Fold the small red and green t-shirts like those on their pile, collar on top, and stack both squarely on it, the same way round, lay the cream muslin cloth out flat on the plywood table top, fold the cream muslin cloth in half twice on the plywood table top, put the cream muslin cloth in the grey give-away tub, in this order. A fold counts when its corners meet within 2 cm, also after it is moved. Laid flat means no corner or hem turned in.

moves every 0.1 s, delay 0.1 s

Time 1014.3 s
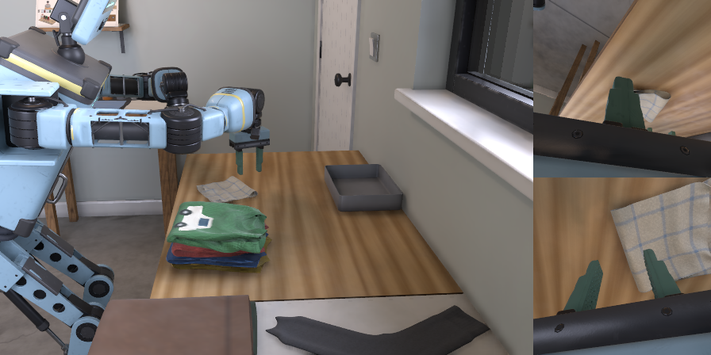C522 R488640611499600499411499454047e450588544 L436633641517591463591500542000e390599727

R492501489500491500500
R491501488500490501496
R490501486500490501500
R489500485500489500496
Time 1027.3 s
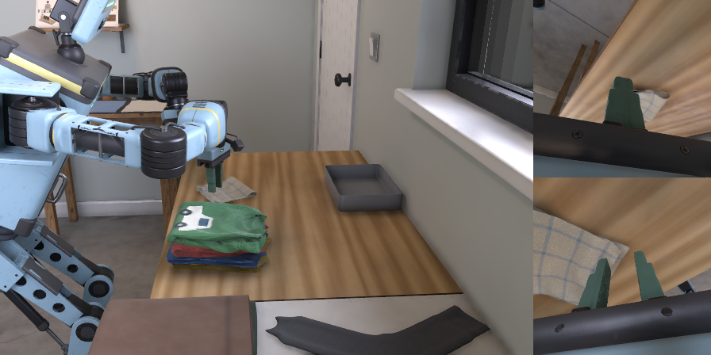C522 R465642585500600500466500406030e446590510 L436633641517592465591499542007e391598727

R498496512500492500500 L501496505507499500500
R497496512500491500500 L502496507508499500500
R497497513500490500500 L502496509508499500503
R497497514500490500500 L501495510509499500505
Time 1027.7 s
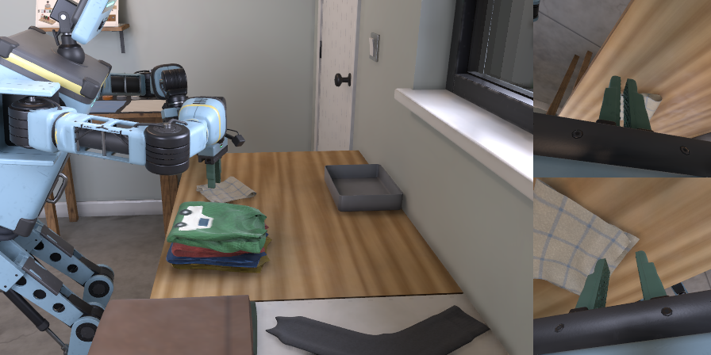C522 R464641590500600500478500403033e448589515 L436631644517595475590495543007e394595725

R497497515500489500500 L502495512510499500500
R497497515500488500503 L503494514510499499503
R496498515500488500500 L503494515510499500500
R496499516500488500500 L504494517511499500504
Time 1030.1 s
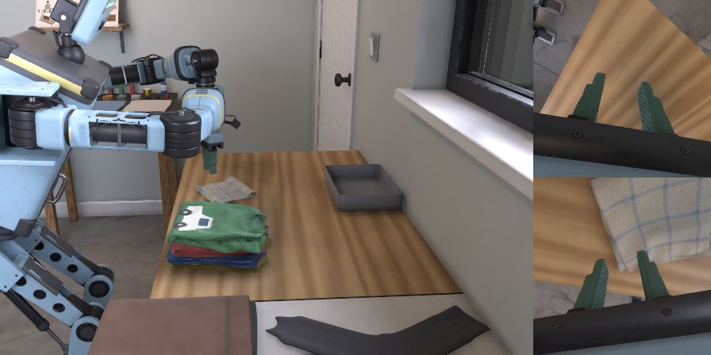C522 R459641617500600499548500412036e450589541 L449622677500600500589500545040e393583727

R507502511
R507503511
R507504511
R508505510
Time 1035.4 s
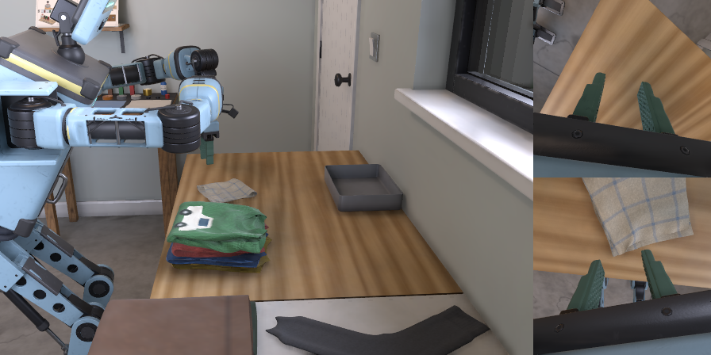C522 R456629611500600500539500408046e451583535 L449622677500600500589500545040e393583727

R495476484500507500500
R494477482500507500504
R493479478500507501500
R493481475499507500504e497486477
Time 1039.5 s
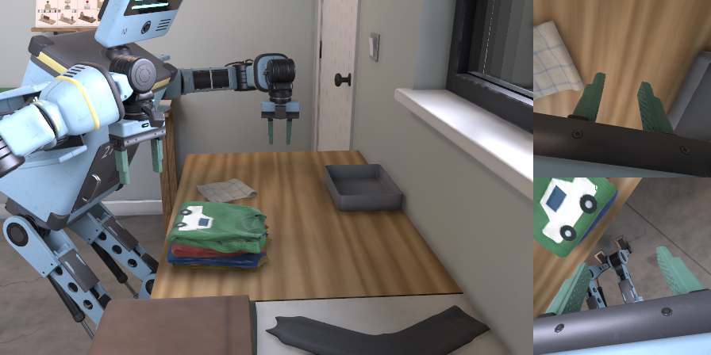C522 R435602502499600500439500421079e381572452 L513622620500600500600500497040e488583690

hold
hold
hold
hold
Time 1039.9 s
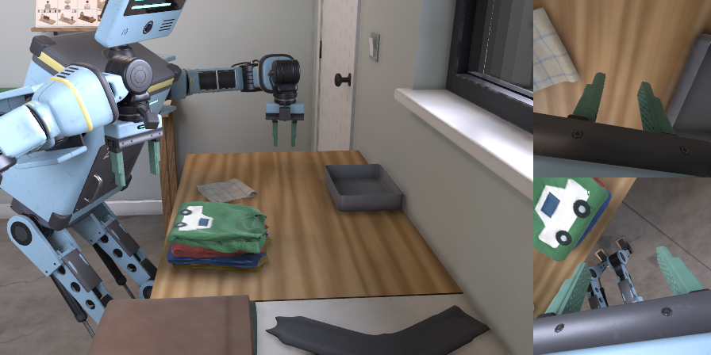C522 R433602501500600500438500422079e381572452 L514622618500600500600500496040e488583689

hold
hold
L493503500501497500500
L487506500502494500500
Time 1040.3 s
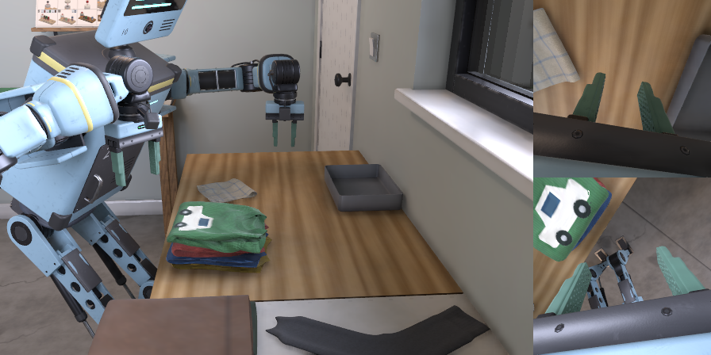C522 R434602502499600500438500421079e381572452 L514622618500600500600500497040e488583689

L484508500503492500500
L482510499503491500500
L480512499503490501500
L479513499504489501497
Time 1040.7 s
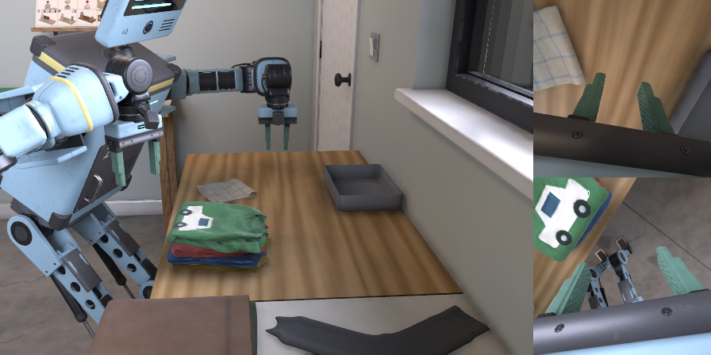C522 R434602502499600500438500422079e381572452 L506626618500600504600500509040e488585689

L479514498504489500500
L479515497504489500500e502500496
L478516497504488501500e502500496
L478515496504488501500
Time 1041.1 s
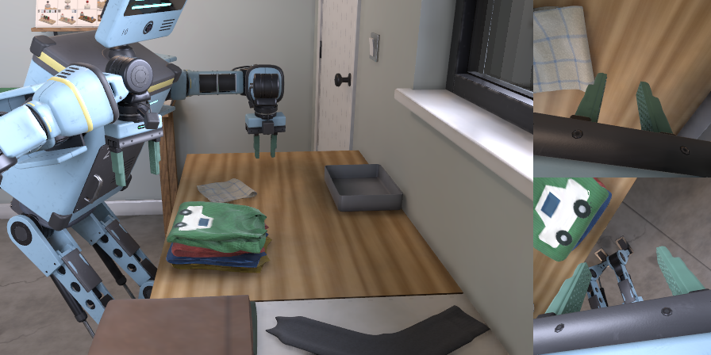C522 R434602502499600500438500422079e381572452 L497632617498600509597500526037e489586688

L478516495504489501500
L480517495504489502500
L485517496503490502500
L491517498502492501500
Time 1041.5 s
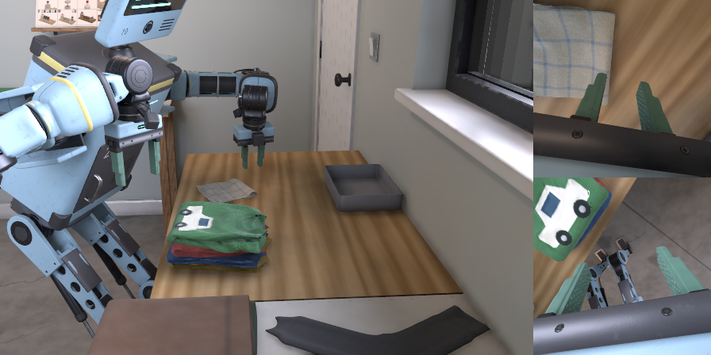C522 R434602502499600500438500421079e381571452 L488639615493599514591500542037e490590684

L495517499
L498515499500498500500
L500510499
hold
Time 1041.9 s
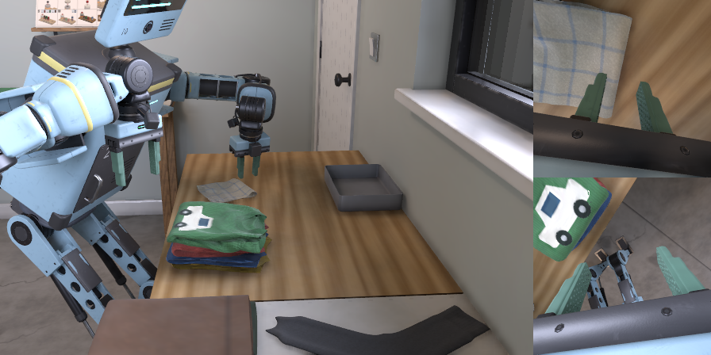C522 R434602502499600500438500421079e381571452 L486646615492599515588500547037e490593683

hold
hold
L499502500
L498504500
L498506500
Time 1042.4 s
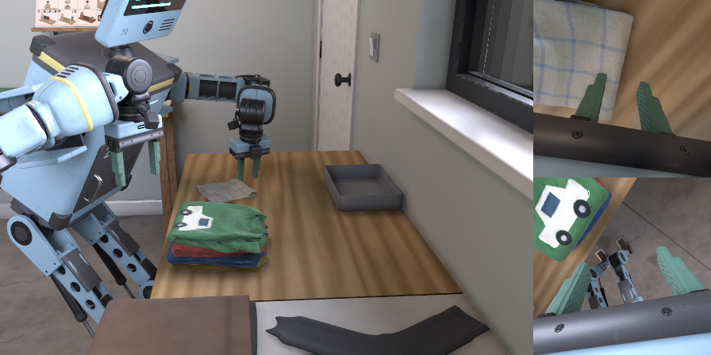C522 R434602502499600500438500422079e381571452 L485647614492599515588500547037e490593683

L499507500
L499508500
L499508500
L500508499
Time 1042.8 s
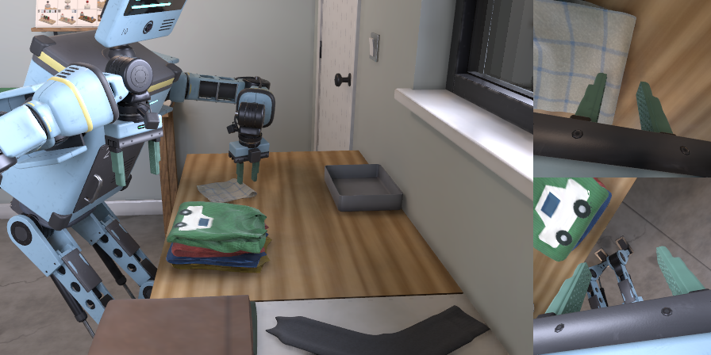C522 R434602502499600500438500422079e381571452 L485650615492599515588500547037e490595683

L500507499
L500506500
L500505500
L500504500
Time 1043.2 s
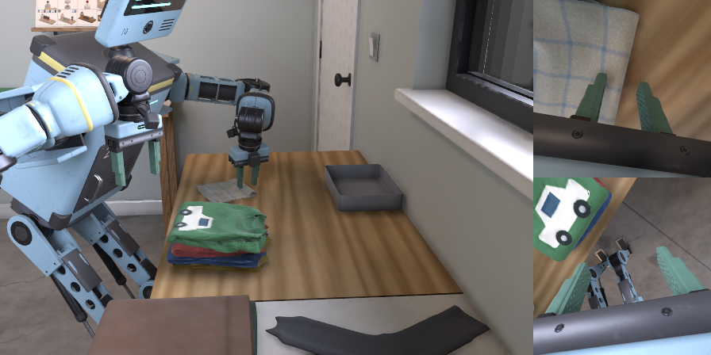C522 R434602502499600500438500422079e381571452 L485653614492599515588500547037e490596683

hold
L500500500
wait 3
L500501500
hold
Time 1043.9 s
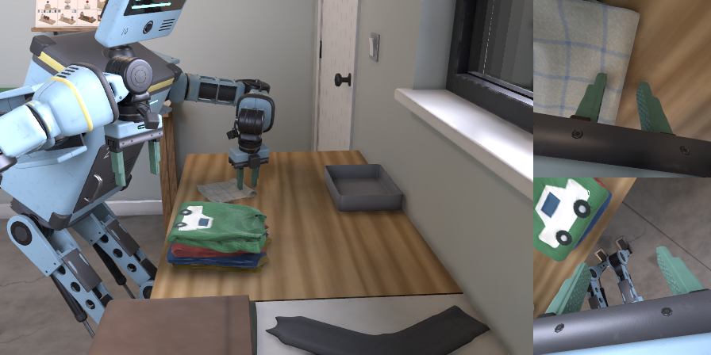C522 R434602502499600500438500422079e381571452 L485654614492599515588500547037e490597683

L500502501
hold
L500502500
hold
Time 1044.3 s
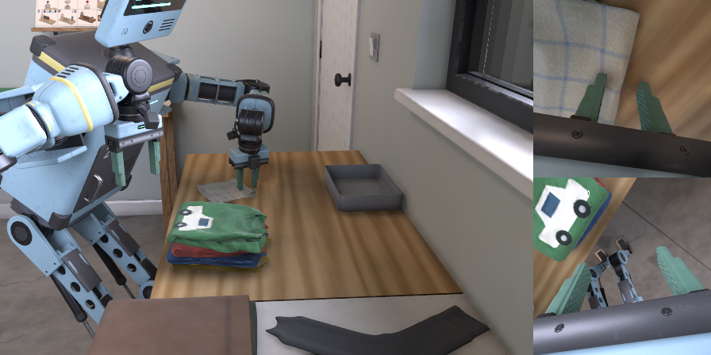C522 R434602502499600500438500422079e381571452 L485655615492599515588500547037e489597683

L499502500
hold
hold
L500501500
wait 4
L499501500500500500496
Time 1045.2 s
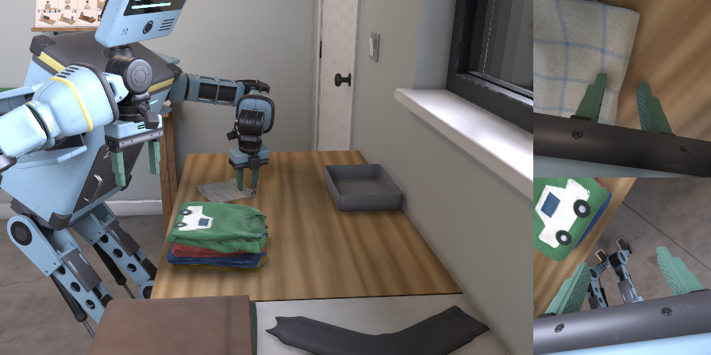C522 R434602502499600500438500422079e381571452 L485655614492599515588500547037e489597683

hold
L498501499501500500495
L498501499
L498501499500500500496
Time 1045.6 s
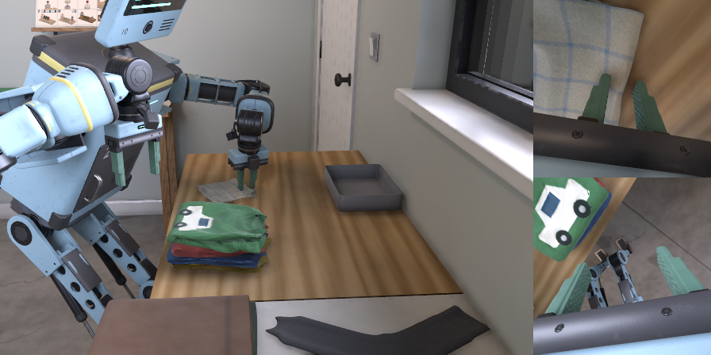C522 R434602502499600500438500422079e381571452 L484655614492598516588500547028e490597683

L497501499
L498501499500500500496
L498501499
L498501499500500500496
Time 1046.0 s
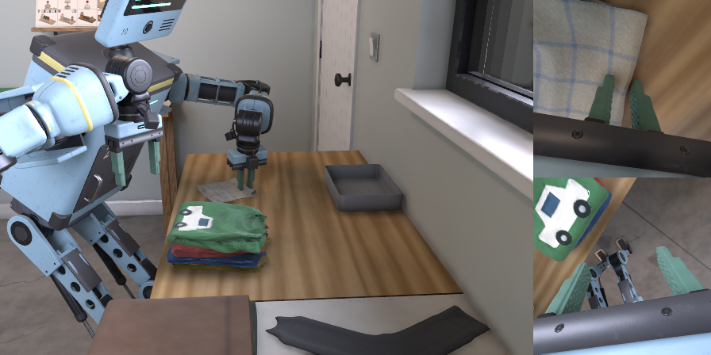C522 R434602502500600500438500422079e381571452 L483655614492599515588500547020e490597682

L497501499
L497501499500500500495
hold
L498502499500500500497
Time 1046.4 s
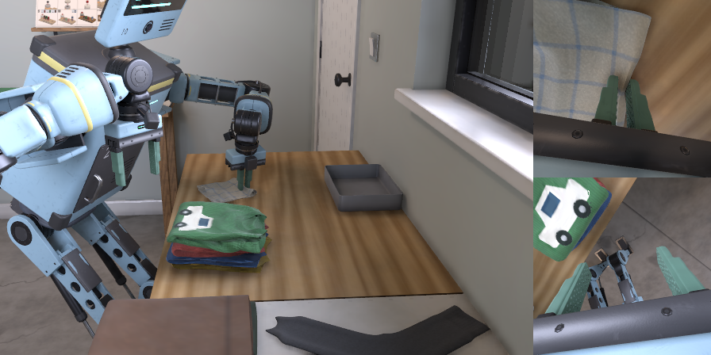C522 R434602502500600500438500422079e381571452 L482655613492599515588500547012e490598682

L498501499
L497501499500500501497
hold
L499501499
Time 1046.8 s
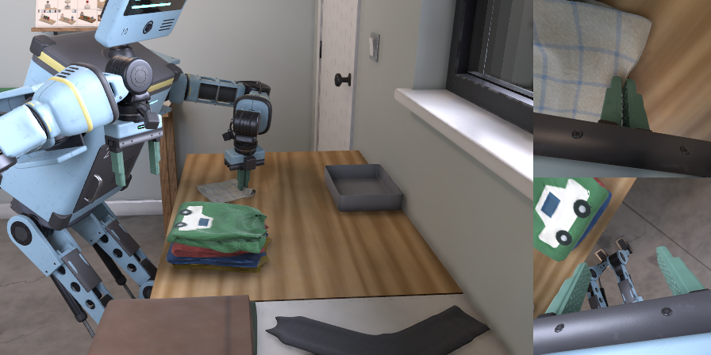C522 R434602502499600500438500422079e381571452 L482655613492599515588500547004e490598681

hold
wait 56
L499499500
L499497500
L500494500
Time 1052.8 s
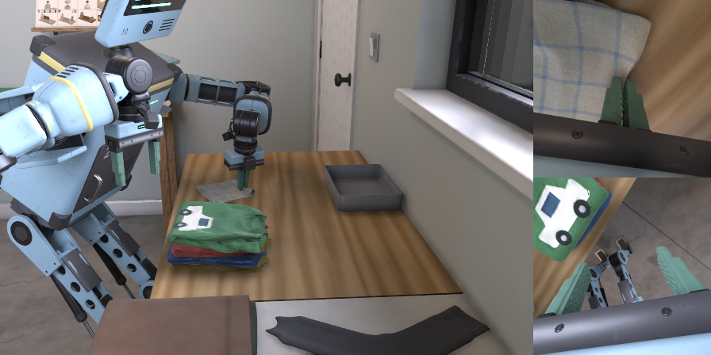C522 R434602502499600500438500422079e381571452 L481654613491598515588501547004e490598681

L501493500
L500492501
L500492501
L500492500
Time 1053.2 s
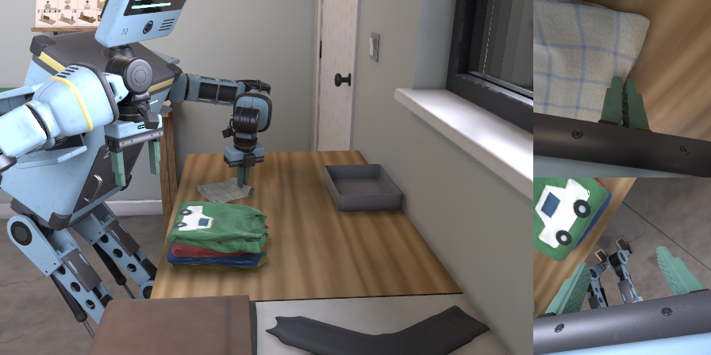C522 R434602502499600500438500422079e381571452 L481651613491598515588500547004e490596681

L499492499
L499492499
L499492500
L499492500
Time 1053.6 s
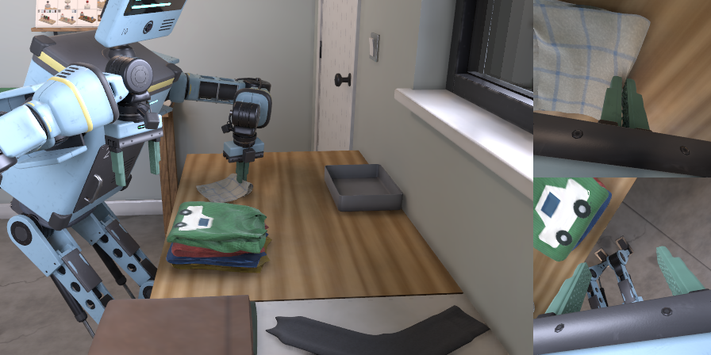C522 R434602502499600500438500422079e381571452 L481648613491599515588501547004e491595681

L499493499
L499494499
L499495499
hold
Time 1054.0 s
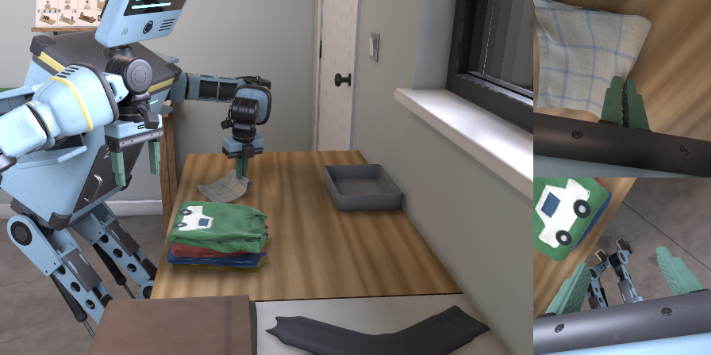C522 R434602502499600500438500422079e381571452 L481645612491599515588501547004e491593681

L500499500
hold
hold
L498496499e501495498
L497492498e502490497
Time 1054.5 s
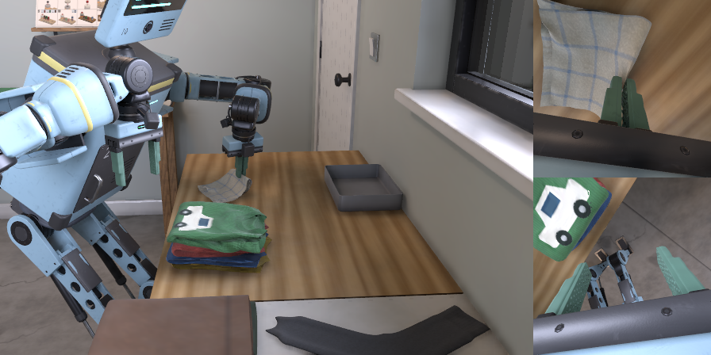C522 R434602502499600500438500422079e381571452 L480644612491598515588501547004e491593681

L496489498e503485497
L495489498e503485497
L496488498e502490496
L496486498
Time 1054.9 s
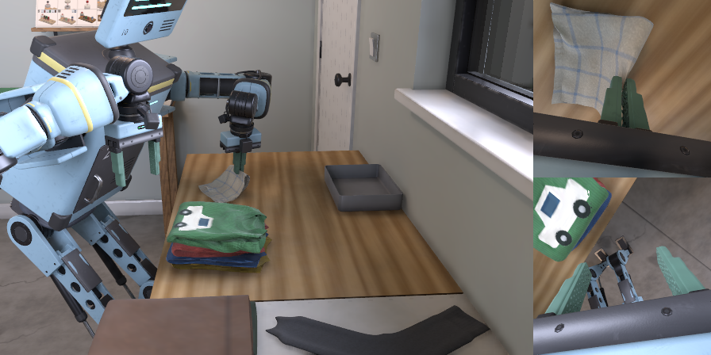C522 R434602501500600500438500422079e381572452 L479640611491599515588501547004e492587679

L496485498
L495485498e501485495
L495484497e502480497
L495483497e501481495
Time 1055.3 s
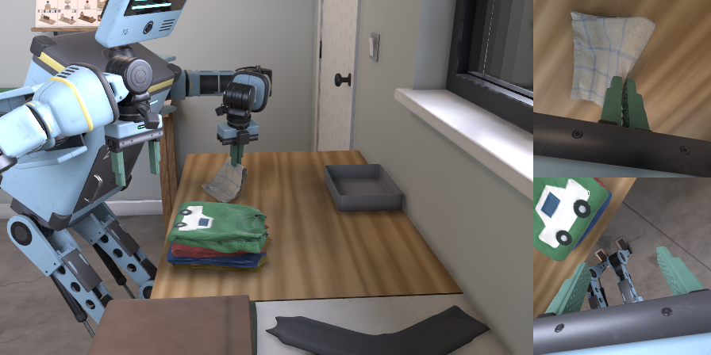C522 R434602502500600500438500421079e381572452 L477633610491599515588500547004e493581678

L495483498
L496482498500501499500
L497484499e500484497
L499482499e499479500
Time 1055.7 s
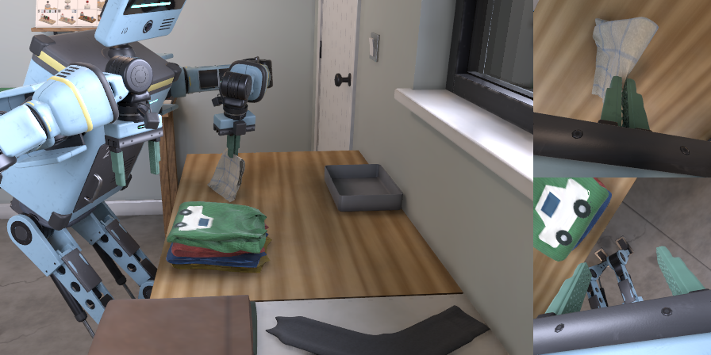C522 R434602502499600500438500421079e381571452 L475626609492599515588500547004e493575677

L501483500500501500500e498482500
L502484502500502501500
L503485502500502501500
L504487503501502500500
